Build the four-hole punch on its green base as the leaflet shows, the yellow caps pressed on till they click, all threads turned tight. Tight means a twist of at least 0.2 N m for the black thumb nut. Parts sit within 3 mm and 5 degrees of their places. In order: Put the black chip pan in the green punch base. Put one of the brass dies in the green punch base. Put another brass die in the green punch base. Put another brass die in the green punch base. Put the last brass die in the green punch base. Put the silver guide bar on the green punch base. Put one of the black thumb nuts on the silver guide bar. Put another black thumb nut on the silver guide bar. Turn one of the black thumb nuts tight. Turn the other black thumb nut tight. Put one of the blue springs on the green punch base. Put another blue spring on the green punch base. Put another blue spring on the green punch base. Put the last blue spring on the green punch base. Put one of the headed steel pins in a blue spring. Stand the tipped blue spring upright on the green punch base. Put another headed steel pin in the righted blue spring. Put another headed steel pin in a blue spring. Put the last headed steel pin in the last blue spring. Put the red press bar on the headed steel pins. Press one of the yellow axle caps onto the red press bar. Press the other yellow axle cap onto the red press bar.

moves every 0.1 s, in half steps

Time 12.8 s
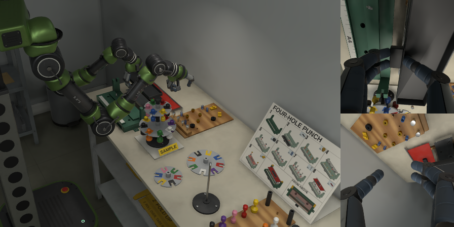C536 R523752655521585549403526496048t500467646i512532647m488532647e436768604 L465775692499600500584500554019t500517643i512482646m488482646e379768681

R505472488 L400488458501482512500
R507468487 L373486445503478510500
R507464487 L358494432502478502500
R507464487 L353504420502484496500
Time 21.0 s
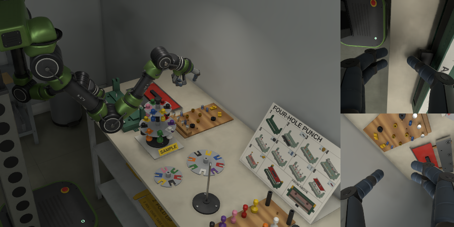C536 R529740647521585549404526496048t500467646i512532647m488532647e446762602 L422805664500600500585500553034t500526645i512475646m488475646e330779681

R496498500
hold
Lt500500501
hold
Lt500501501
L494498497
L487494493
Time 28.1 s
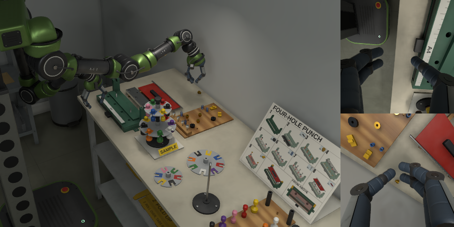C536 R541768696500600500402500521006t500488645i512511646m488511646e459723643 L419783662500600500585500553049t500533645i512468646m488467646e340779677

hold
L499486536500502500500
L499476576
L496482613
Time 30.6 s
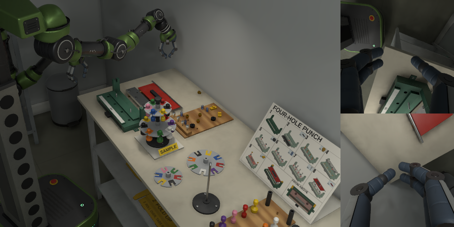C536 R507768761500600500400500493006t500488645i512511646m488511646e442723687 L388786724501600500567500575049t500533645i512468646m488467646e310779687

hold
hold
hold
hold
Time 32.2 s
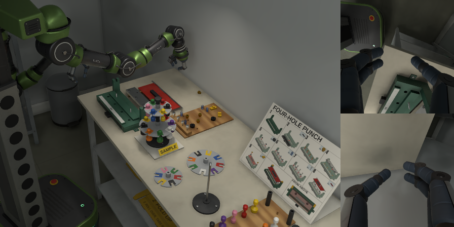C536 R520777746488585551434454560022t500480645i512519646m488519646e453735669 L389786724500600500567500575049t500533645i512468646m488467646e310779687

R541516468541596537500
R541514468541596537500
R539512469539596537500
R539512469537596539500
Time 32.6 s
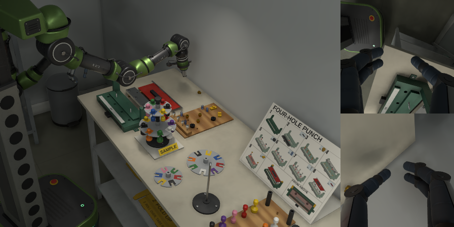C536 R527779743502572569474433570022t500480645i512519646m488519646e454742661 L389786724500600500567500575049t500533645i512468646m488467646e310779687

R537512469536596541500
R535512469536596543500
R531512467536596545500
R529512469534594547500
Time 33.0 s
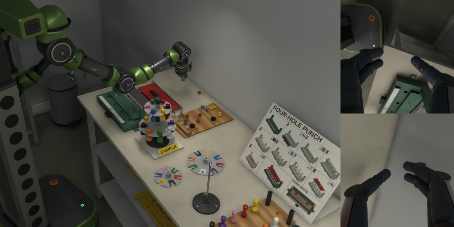C536 R534781738529559575530420552022t500480645i512519646m488519646e453747655 L389786724500600500567500575049t500533645i512468646m488467646e310779687

R526514470535592551500
R526516474535590553500
R524520476535590557500
R528522479535588559500
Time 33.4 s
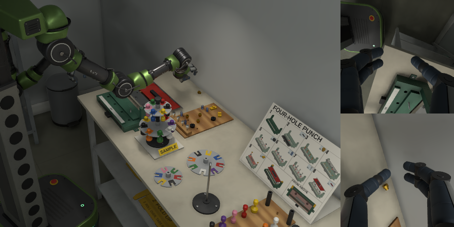C536 R539784733548557567568428513022t500480645i512519646m488519646e452751651 L389786724500600500567500575049t500533645i512468646m488467646e310779687

R536526481537586561500
R547530482537582559500
R552532479535574551500
R554528479530560540500
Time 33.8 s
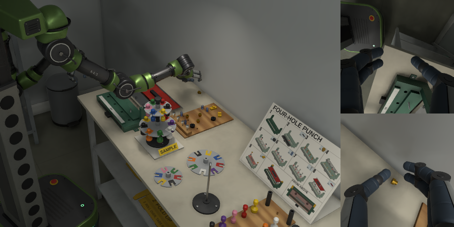C536 R546788730557562554582455466022t500480645i512519646m488519646e454750650 L389786724500600500567500575049t500533645i512468646m488467646e310779687

R539520483518540525500
R521510490511522513500
hold
hold
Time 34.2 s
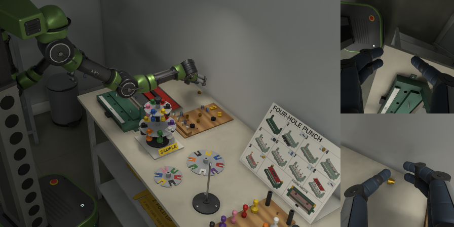C536 R551791728559564549579467449022t500480645i512519646m488519646e457748649 L389786724500600500567500575049t500533645i512468646m488467646e310779687

hold
hold
R498516500
R496536500498498498500
R496552500
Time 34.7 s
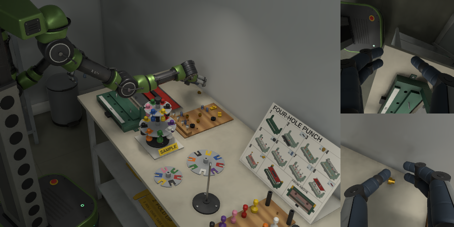C536 R551793728559564549579468448022t500480645i512519646m488519646e457748649 L389786724500600500567500575049t500533645i512468646m488467646e310779687

R496558500
R496554500
R496546498
R496534498
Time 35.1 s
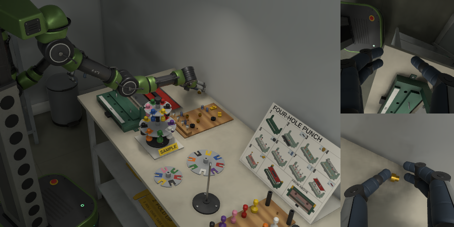C536 R551802728559564549579467449022t500480645i512519646m488519646e458746650 L389786724500600500567500575049t500533645i512468646m488467646e310779687

R498522498
R498512500
hold
hold
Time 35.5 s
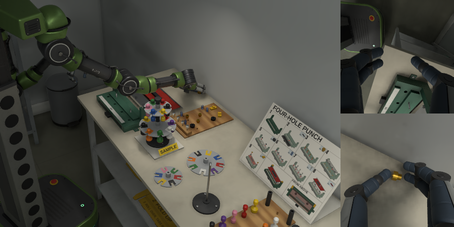C536 R551805728559564550579467449021t500480645i512519646m488519646e458745650 L389786724500600500567500575049t500533645i512468646m488467646e310779687

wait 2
Rt500503500i500496500m500496500
hold
Rt500503500m500496500
Rt500503501i500496501m500496501
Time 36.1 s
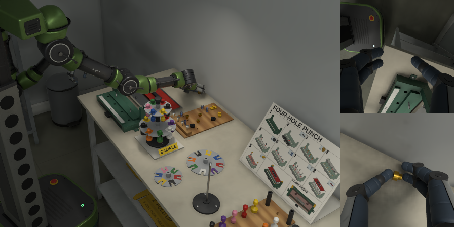C536 R551805729559564550579467449014t500484645i512515646m488516646e458745650 L389786724500600500567500575049t500533645i512468646m488467646e310779687

Rt500503501i500496500m500496500
Rt500503501i500496500m500495500
Rt500501500i500499500m500498499
Rt500503498i500498499m500496498
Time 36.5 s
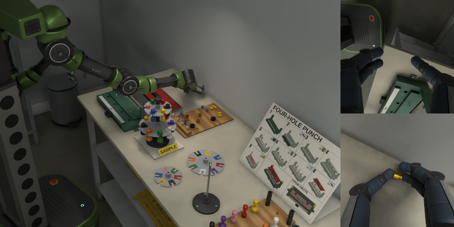C536 R551805729559564550579467449010t500486646i512512646m488514647e458745650 L389786724500600500567500575049t500533645i512468646m488467646e310779687

Rt500506497i500496498m500493497
R498498498
Rt500503499i500498499m500494498
Rt500501500i500501501m500496499
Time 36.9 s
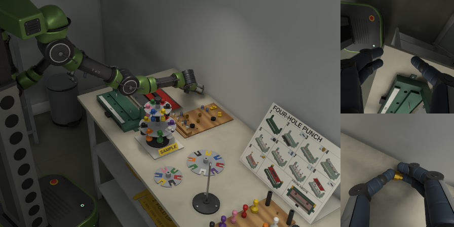C536 R551805728559564549579467449007t500488644i512509645m488514647e458745650 L389786724500600500567500575049t500533645i512468646m488467646e310779687

hold
hold
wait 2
R498496498
R498492498
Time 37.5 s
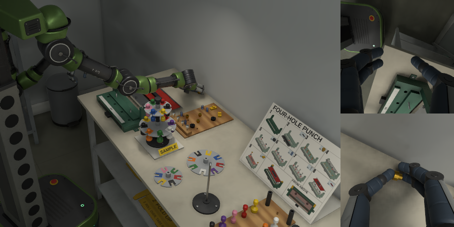C536 R551805728559564549579467449008t500487645i512510646m488514647e458745650 L389786724500600500567500575049t500533645i512468646m488467646e310779687

R498486498
R498478500
R496472500
R496466500
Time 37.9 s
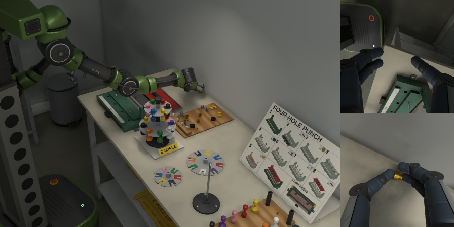C536 R551802728559564549579467449008t500487645i512510646m488514647e458746650 L389786724500600500567500575049t500533645i512468646m488467646e310779687

R496466500
R498466498
R498474498
hold
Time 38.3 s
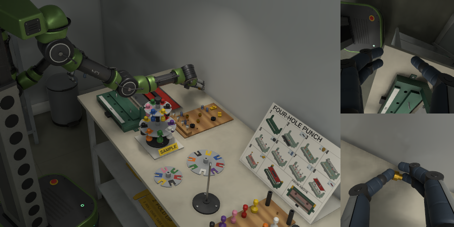C536 R551798728559564549579467449008t500487645i512510646m488514647e457747649 L389786724500600500567500575049t500533645i512468646m488467646e310779687

hold
hold
hold
R488492503500498500500 L514492501489484493500t500499500i500501500m500501500
R478486504500496498500 L530486503477466486500t500495500i500503500m500503500
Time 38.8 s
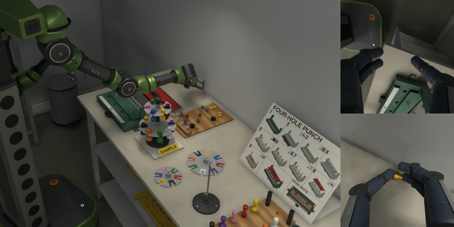C536 R550797728558564550580467449008t500487645i512510646m488514647e457747649 L390785724502600498564501577048t500533645i512468646m488468646e311779687

R466480507502492498500 L553484508460442477500t500499500i500501500m500501500
R460474507502490496500 L567486510446428475500t500496500i500503500m500503500
R455472508504486496500 L573492512435418473500t500499500i500501500m500502500
R453470508503486494500 L575496514430416476500t500497500i500502500
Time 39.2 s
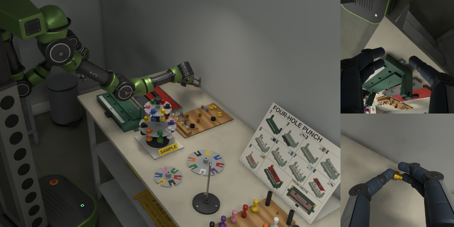C536 R546794729557563553581466453008t500487645i512510646m488514647e453751648 L399784724517596477538515591043t500530645i512470646m488470646e320779691

R450470506505484494500 L576502518424416478500t500501500
R450470506505484492500 L576504520422418481500
R450472504505482492500 L574504522418418483500
R450472502507482491500 L572504524417420487500
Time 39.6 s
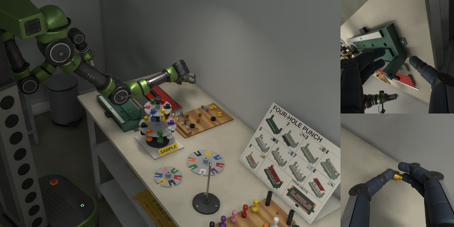C536 R537790731554559560584463460008t500487645i512510646m488514647e448756646 L413784727546575452497556583042t500530645i512471646m488471646e327778697

R450470502507482491500 L571502528413422491500
R450470500509482489500 L569502530411426496500
R452470502509482489500 L567500532409428498500
R452472500509480489500 L565500533408430502500
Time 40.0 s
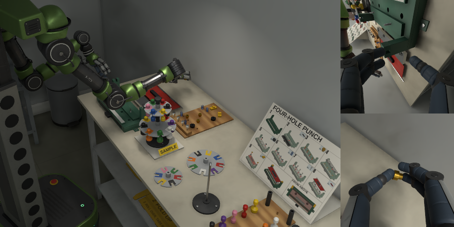C536 R530785731551553567585461466008t500487645i512510646m488514647e444761644 L425784731569548445473587542043t500531645i512471646m488471646e330776703

R452472502509480489500 L563498535406432506500i500499500
R450472500509480489500 L563496535405436510500
R452472502511482489500 L563494535403440512500
R450472502511482489500 L561494535401442515500
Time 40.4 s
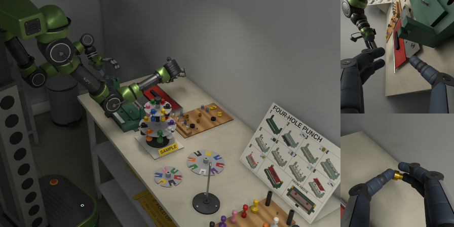C536 R523781732547547575586457473008t500487645i512510646m488514647e440764641 L436783737585525453464592483043t500531645i512470646m488471646e334775707

R452470502511482489500 L561492533397446519500
R450470502511482489500 L561492529396452523500
R452470504511482489500 L565490527394458525500
R452472504511482491500 L566488520394462527500
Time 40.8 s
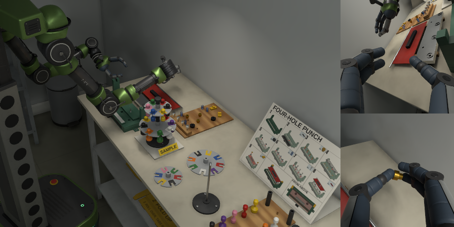C536 R515777733542540582586454478008t500487645i512510646m488514647e436767639 L446781742593513466466562429043t500531645i512470646m488471646e338773712

R452472504511482491500 L568486516394468529500
R452472504511482491500 L569482508392472529500
R452472504511484493500 L574478502390478532500
R452470506511484493500 L578474495390482532500
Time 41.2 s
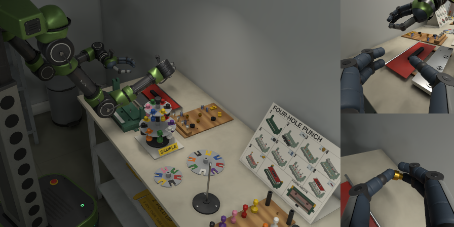C536 R509773733536534587586451483008t500487645i512510646m488514647e433768638 L456779743596511474472514405043t500531645i512470646m488471646e344769716

R452472506512484495500 L584468491390486533500
R453472508512484495500 L589462484390490533500
R453472508512486495500 L595454482388492534500
R453472510510486497500 L601448479390492532500
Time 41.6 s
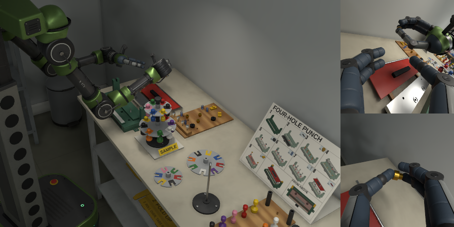C536 R502769735530527591585450487008t500487645i512510646m488514647e430770637 L470774742595513473481454413043t500531645i512470646m488471646e352764719

R458476508508488499500 L593448482404492528500
R464480507506490499500 L579454487422492523500
R476486504 L552468494449494516500
L528480496473496508500
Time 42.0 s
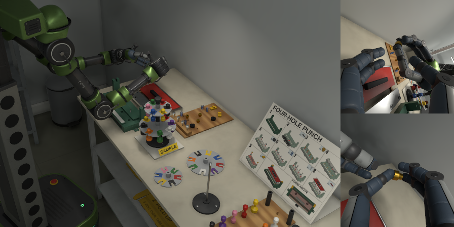C536 R496765736525524594586450490008t500487645i512510646m488514647e429770637 L484767740595513470494417444043t500531645i512470646m488471646e360760719

hold
R496498500502500500500
hold
hold
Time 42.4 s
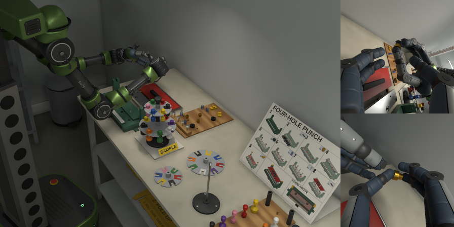C536 R495765736525523594586450490008t500487645i512510646m488514647e428771636 L485766739595513470495416447043t500531645i512470646m488471646e361759719

hold
hold
L496498500
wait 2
L508498497500500498500t500495500i500505500m500505500
L519500492
L531502489t500495500
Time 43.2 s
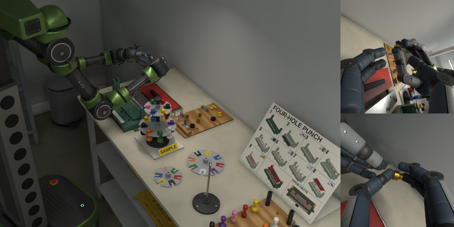C536 R495765736525523594586450490008t500487645i512510646m488514647e428771636 L485766739595513471495416446039t500528645i512472646m488473646e362759719

L535502487500502498500t500495500i500505500m500505500
L531500489t500498500i500501500m500501500
L525500490500500498500t500495499i500504499m500504499
L517500492t500499500i500501500m500501500
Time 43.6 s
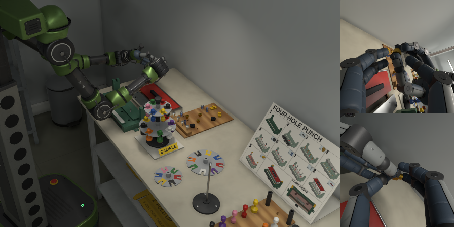C536 R496765736525523594586450490008t500487645i512510646m488514647e428771636 L492767738595512470493416447029t500523645i512477646m488477646e367754721

L511500493t500496499i500503499m500503499
Lt500499500i500500501m500500501
Lt500496499i500502500m500502500
Lt500502501i500500501m500500501
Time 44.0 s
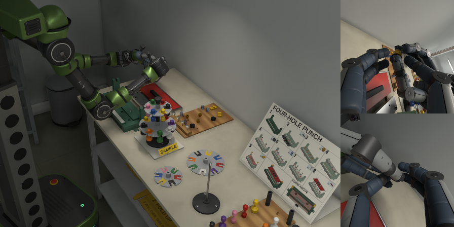C536 R495765736525523594586450490008t500487645i512510646m488514647e428771636 L493767737595511470493416447025t500521645i512478646m488479646e369753721

hold
hold
L498496500t500496500i500504500m500504500
L500496500i500505500m500505500
Lt500495500i500506500m500506500
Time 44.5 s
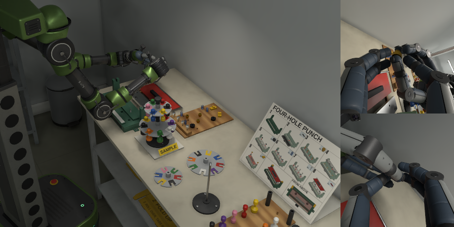C536 R495765736525523594586450490008t500487645i512510646m488514647e428771636 L494767737595511470493416447019t500518645i512482647m488482647e369752721

Lt500495500i500505500m500505500
Lt500495500i500506500m500506500
Lt500499500i500501500m500501500
Lt500497499i500503499m500502499
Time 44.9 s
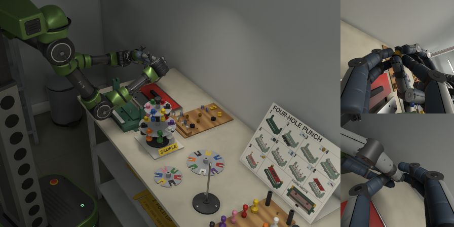C536 R496765736525523594586450490008t500487645i512510646m488514647e428771636 L494767737595511470493416447012t500515646i512485647m488487647e370752721

L496498498t500496498i500505498m500502499
Lt500494498i500507498m500505499
Lm500504499
hold
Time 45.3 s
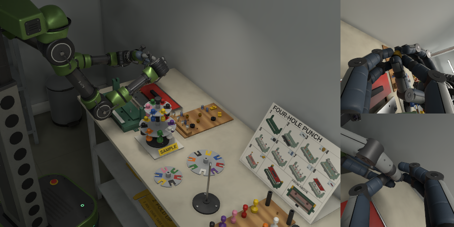C536 R495765736525523594586450490008t500486645i512510646m488514647e428771636 L494767737595511470493416447009t500514645i512485647m488491646e370752721

Li500507497m500502499
Rm500497499 Lt500495498i500508497
Rt500501500m500499500
Rt500499500i500501500m500501500
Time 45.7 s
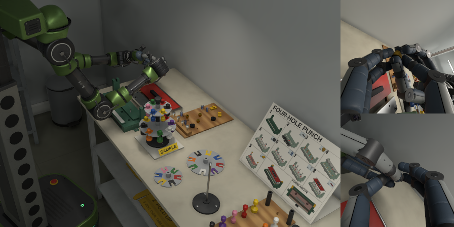C536 R495765736525523594586450490009t500486645i512510646m488514647e428771636 L494767737595511470493416447008t500513645i512485647m488492645e370752721

Rt500498500i500503500m500502500
Rt500496500i500504500m500504500
Rt500496500i500505500m500505500
Rt500493500i500509501m500507500
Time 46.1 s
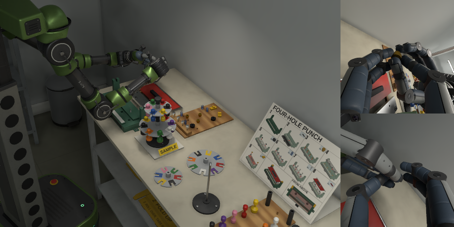C536 R495765736525523594586450490016t500483645i512513646m488517647e428771636 L494767737595511470493416447008t500513645i512485647m488492645e370752721

hold
Ri500506500
Ri500503500
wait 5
R496496494
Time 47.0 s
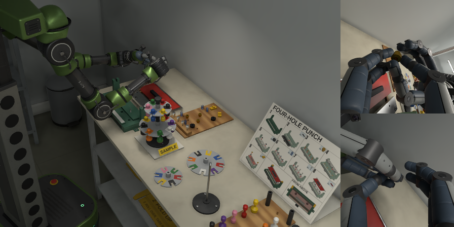C536 R495765736525523594586450490027t500477645i512521646m488522647e428771636 L494767737595511470493416447008t500513645i512485647m488492645e370752721

R495494488
R492492477
R489490465
R484486451
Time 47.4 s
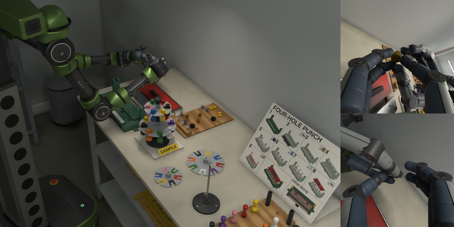C536 R495764734525523594586450490027t500477645i512521646m488522647e427771635 L494767737595511470493416447008t500513645i512485647m488492645e370752721

R481484443 L492496503502500502500
R484486453 L466494527509500515500
L435492556521496530500
L403486587532492549500
